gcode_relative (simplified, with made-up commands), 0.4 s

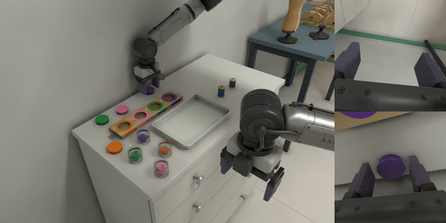R 216 -596 27, 0 0 -100, 100 -3 0, 60. L 448 -16 141, 0 0 -100, 0 100 0, 94. Base. Camera 823 136 618, -55 -57 -61, -69 72 -5

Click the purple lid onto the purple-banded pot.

T1 G91 G1 X0.1 Y0.4 Z-10.3 A0.0 B0.0 C0.0 S19.8
